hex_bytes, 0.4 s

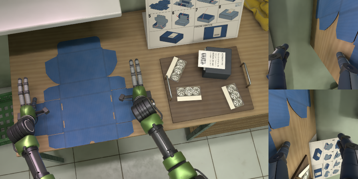R -1 1271 427, -16 31 94, -6 -95 30, 126, tips 0 -74 146, 12 74 147, -12 74 147. L -446 1271 348, -16 31 94, 6 95 -30, 126, tips 0 74 146, 12 -74 147, -12 -74 147. Base. Camera 1354, 0 96 27, 100 0 0

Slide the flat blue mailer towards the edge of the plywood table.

7FD7EC80C8008008000008007EE7F68008008008008008008068117F880080080000080080C7F6800800800800800800800800800
